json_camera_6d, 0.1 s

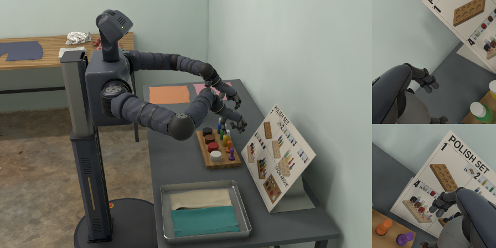R 209 31 1714, 9 86 50, 99 -13 5, 50, tips 15 14 124, 24 79 125, 6 79 125, -10 41 66, -21 40 60. L 213 -81 1903, 9 86 50, -99 0 17, 50, tips 15 -14 125, 24 -79 126, 6 -79 125, -10 -40 66, -21 -39 59. Base. Camera 1070, -1 -86 -50
{"right": {"position": [0.209, 0.031, 1.714], "rotation": [-0.105, -0.495, 0.863, 0.990, -0.131, 0.046], "gripper": 0.050, "thumb": [0.015, 0.014, 0.124], "index": [0.024, 0.079, 0.125], "middle": [0.006, 0.079, 0.125], "ring": [-0.010, 0.041, 0.066], "little": [-0.021, 0.040, 0.060]}, "left": {"position": [0.213, -0.081, 1.903], "rotation": [-0.146, 0.510, -0.847, -0.985, 0.004, 0.172], "gripper": 0.050, "thumb": [0.015, -0.014, 0.125], "index": [0.024, -0.079, 0.126], "middle": [0.006, -0.079, 0.125], "ring": [-0.010, -0.040, 0.066], "little": [-0.021, -0.039, 0.059]}, "base": [0.000, 0.000, 0.000]}

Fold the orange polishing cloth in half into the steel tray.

{"right": {"position": [0.209, 0.031, 1.714], "rotation": [-0.105, -0.495, 0.863, 0.990, -0.132, 0.045], "gripper": 0.050, "thumb": [0.015, 0.014, 0.124], "index": [0.024, 0.080, 0.125], "middle": [0.006, 0.079, 0.125], "ring": [-0.010, 0.041, 0.066], "little": [-0.021, 0.040, 0.059]}, "left": {"position": [0.213, -0.081, 1.903], "rotation": [-0.146, 0.511, -0.847, -0.985, 0.005, 0.172], "gripper": 0.050, "thumb": [0.015, -0.014, 0.125], "index": [0.024, -0.079, 0.126], "middle": [0.006, -0.079, 0.125], "ring": [-0.010, -0.040, 0.066], "little": [-0.021, -0.040, 0.059]}, "base": [0.000, 0.000, 0.133]}
